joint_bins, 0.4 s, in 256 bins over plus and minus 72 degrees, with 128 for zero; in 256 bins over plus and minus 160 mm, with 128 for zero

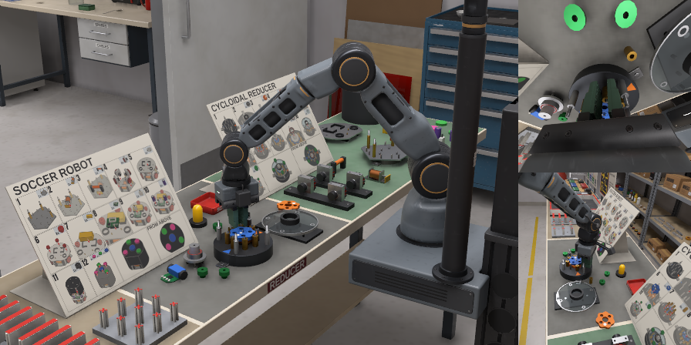R joints -29 32 101 0 48 60, 469 223 63, -1 -1 -100, -52 -85 1, 12. Torso joints 490. Base. Camera -544 1677 899, 51 -78 -37, -84 -54 -2

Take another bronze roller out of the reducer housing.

128 122 125 128 137 128 26 128 128 128 128
